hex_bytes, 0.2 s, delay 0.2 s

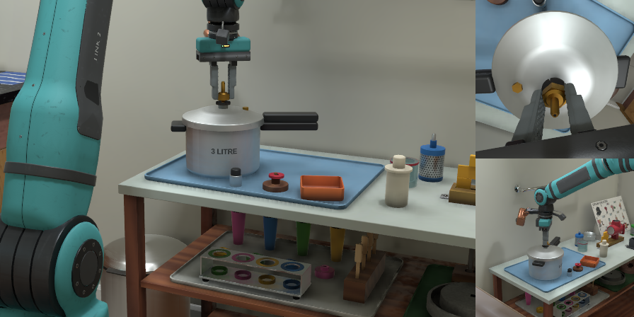R -28 311 1653, 1 100 0, -97 1 -23, 25. Camera 488, 0 27 96, 100 -1 0

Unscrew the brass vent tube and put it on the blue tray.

88F71178E800802753CFC
